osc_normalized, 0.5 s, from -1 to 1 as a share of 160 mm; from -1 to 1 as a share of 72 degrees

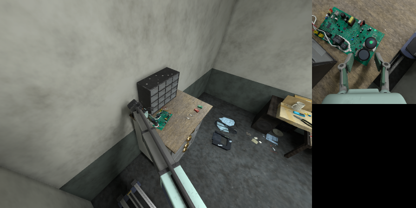R 444 670 42, 40 -42 -82, -72 -69 1, 58. Camera 16 226 809, 54 50 -68, 68 -73 0

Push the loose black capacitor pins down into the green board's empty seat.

[-0.133, 0.140, 0.470, 0.000, 0.000, 0.000, -0.20]
